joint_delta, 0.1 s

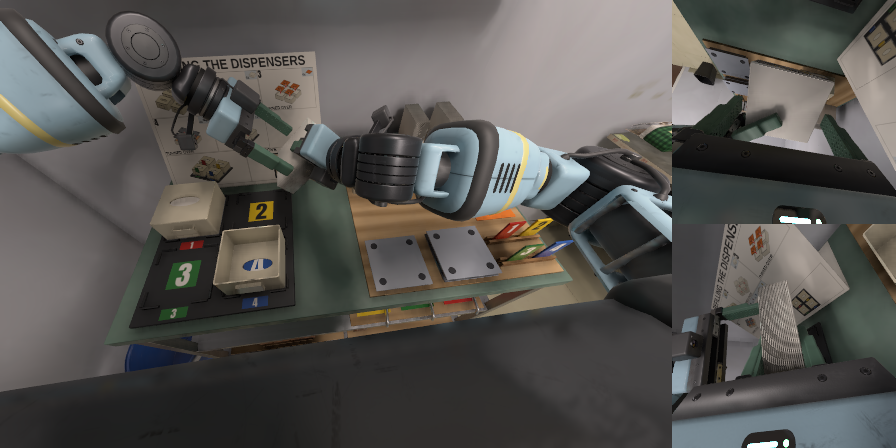R joints 102 31 -77 124 -154 70 118, 540 -5 1033, 77 44 -45, 0 -71 -70, 38. L joints 121 34 -89 89 123 -59 137, 552 35 1044, -1 -70 -71, 100 -1 -1, 110. Torso joints 409. Base. Head -8 55. Camera 184 -10 1304, 57 -8 -82, -14 -99 0

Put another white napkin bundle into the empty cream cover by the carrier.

R500500500500500500500497 L492489496500491514505500 B500500500
